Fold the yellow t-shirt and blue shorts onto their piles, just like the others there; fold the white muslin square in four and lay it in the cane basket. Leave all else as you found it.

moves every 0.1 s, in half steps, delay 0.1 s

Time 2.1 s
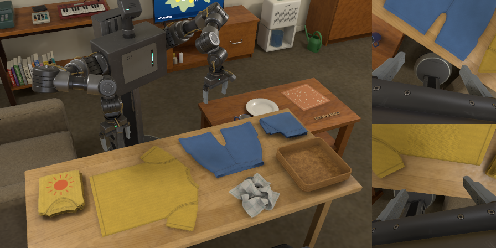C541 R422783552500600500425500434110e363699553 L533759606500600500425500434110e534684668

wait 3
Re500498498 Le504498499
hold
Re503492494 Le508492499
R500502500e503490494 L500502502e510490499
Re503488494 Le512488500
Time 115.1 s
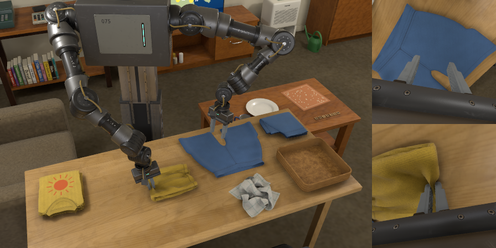C541 R462814515516599506407517467008e403710528 L535785569491598483429505570056e596679593

hold
R500502502
hold
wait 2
R504492503498500500500
R510482503
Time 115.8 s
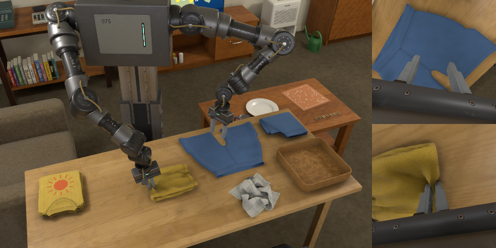C541 R462813515516599506407517467008e403710527 L535785569491598483429505570056e596679593

R512474504498500502500
R514468504496500501500
R512466504496500501500
R510464503496502501500
R506462501496502501500
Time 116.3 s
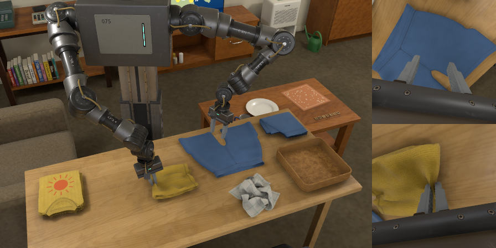C541 R465807516515599503407515466007e402707525 L535785569491598483429505570056e596679593

R506458501494500499500
R502456500494498501500
R500454498e495470481
R500452498496498501500
R501450496496498501500
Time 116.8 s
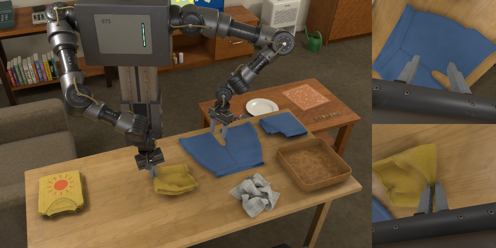C541 R466796516514599498407513465007e400701521 L535785569491598483429505570056e596679593

R499446496494498501500
R498446498494498501500
R498446498494498501500
R498448498496498501500
R497450495496498501500e500464486
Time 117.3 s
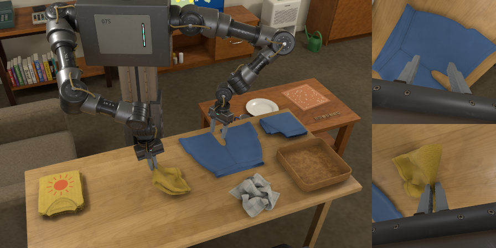C541 R466783515514599493408511463007e399694517 L535785569491598483429505570056e596679593

R497452495494496501500
R493454495493492503500
R491458495493490503500
R487460492494488501500
R481462489492486501500
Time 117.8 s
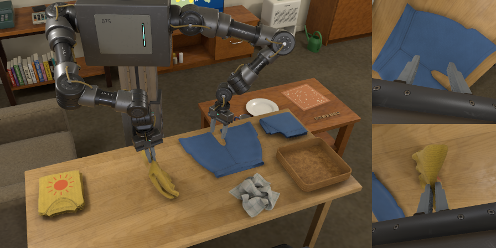C541 R464771514513599489409507458007e398686514 L535785569491598483429505570056e596679593

R476462486492486501500
R474464484494486501500
R472468484494488501500e478456485
R470470484493488503500e482446485
R468472483493488503500e476452486
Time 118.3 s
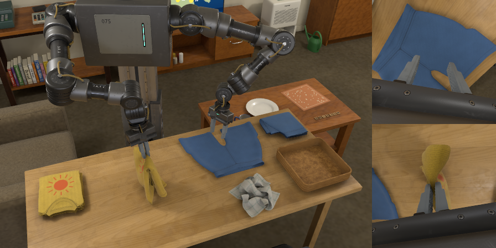C541 R459762510514598484415503447007e392678510 L535785569491598483429505570056e596679593

R468474483496488501500e469466490
R468478483496488501500
R468478481494490501500
R472482484494490501500
R476482486496492501500
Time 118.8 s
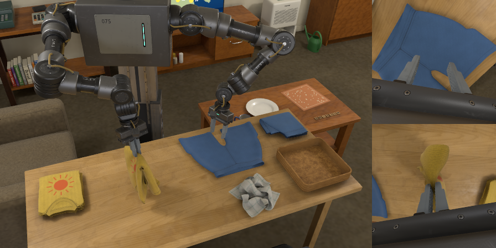C541 R451755506514597480421499439007e385669508 L535785569491598483429505570056e596679593

R485490492
R494496497500498500500
hold
hold
hold
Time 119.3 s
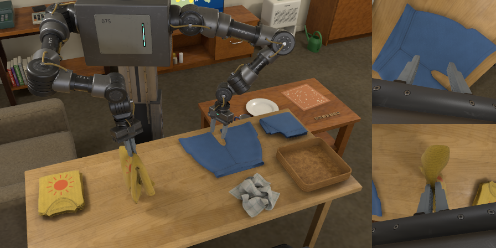C541 R448753504515597479423498436007e381667507 L535785569491598483429505570056e596679593

hold
hold
hold
hold
hold
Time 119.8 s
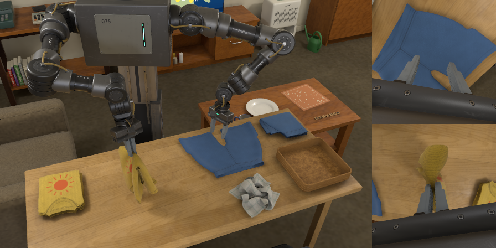C541 R448753504515597479423498436007e381667507 L535785569491598483429505570056e596679593

hold
hold
hold
hold
hold
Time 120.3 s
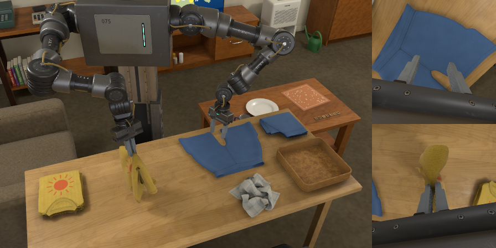C541 R448753504515597479423498436007e381667507 L535785569491598483429505570056e596679593

R489498492498494502500
R478498487496490501500
R470498482493486503500
R468498481493486503500
R466496481493484503500
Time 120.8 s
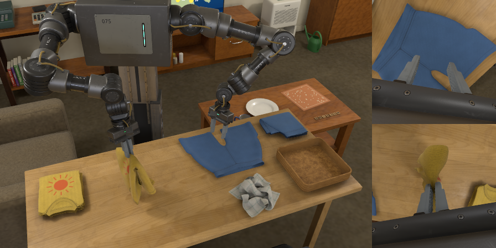C541 R444753502515596478427495432007e378666507 L535785569491598483429505570056e596679593

R464496481493484503500
R463498478493482505500
R461498476493480505500
R459498476491480505500
R455498473491480505500
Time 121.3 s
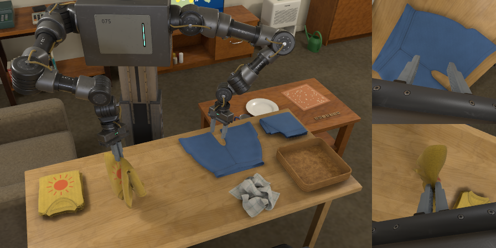C541 R435752496515596474439489422007e368665507 L535785569491598483429505570056e596679593

R453498473491480505500e451486503
R451498473491478505500
R449496474491478505500
R449498474491478505500
R447498472491476505500
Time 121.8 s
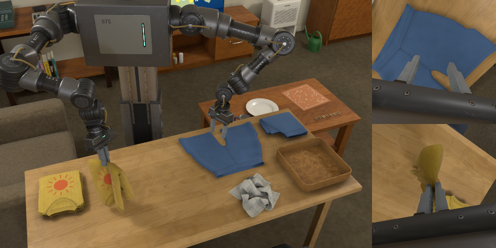C541 R423752490516594470455480413007e356662508 L535785569491598483429505570056e596679593

R446500470491476507500
R446498470491478507500
R447498472491478509500
R445500472492478511500
R445500474492478511500e462484513
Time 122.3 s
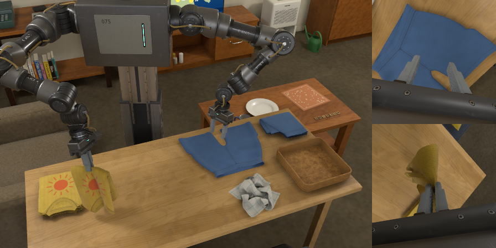C541 R410752482517592466475471408007e342662512 L535785569491598483429505570056e596679593

R445500474492480511500e464484513
R447500476494480511500
R447500476494480511500
R449502476494480511500
R451500477493482509500
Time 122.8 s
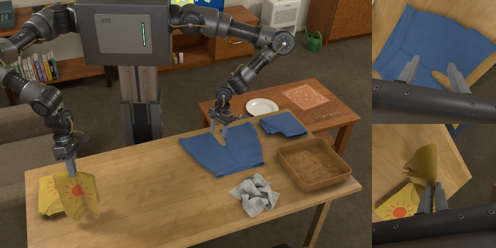C541 R396752475514592464495464407007e333659515 L535785569491598483429505570056e596679593

R453500477493482509500
R453500479495484509500
R454500481495484509500
R458500484495484509500
R462500484495486507500
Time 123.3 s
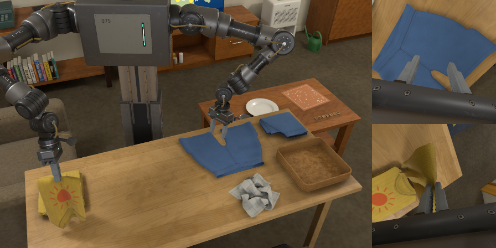C541 R384752470513591461513460409007e326658519 L535785569491598483429505570056e596679593

R464500485495488507500
R467502487495488505500e484492510
R479502493497492504500e491492505
Re496498501
hold
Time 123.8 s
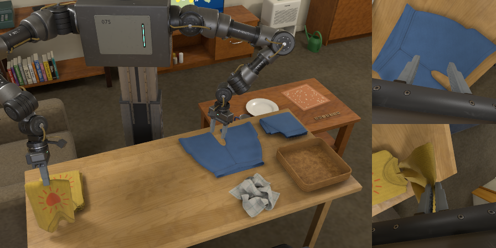C541 R376753466512590459525457413007e321657522 L535785569491598483429505570056e596679593

hold
R500498500
hold
hold
hold
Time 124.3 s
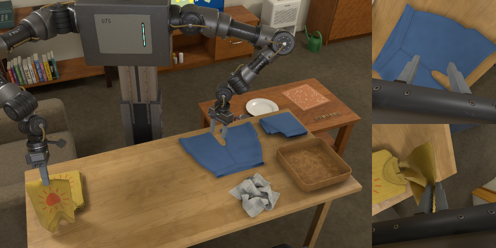C541 R376753466512590459525457413007e321657522 L535785569491598483429505570056e596679593

hold
hold
hold
hold
hold
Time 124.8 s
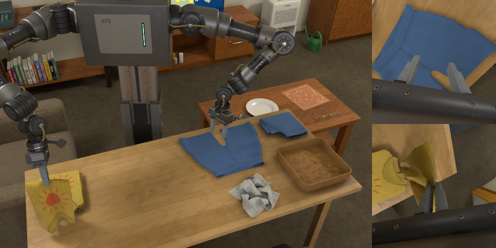C541 R376753466512590459525457413007e321657522 L535785569491598483429505570056e596679593

hold
hold
hold
hold
hold
